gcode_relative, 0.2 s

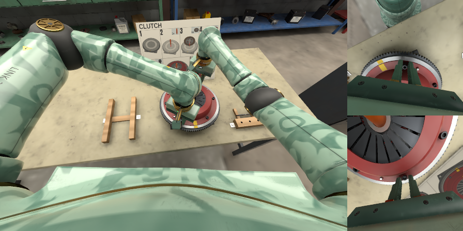R 585 -118 82, 1 0 -100, 48 88 0, 19. L 353 -25 82, 0 0 -100, 47 88 0, 15. Base. Camera 128 1 528, 49 1 -87, 2 -100 0

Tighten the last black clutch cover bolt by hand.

T1 G91 G1 X0.0 Y2.9 Z0.7 A0.2 B0.2 C25.5 S19.3
T2 G91 G1 X-0.3 Y-2.8 Z0.3 A0.1 B0.0 C25.6 S17.6
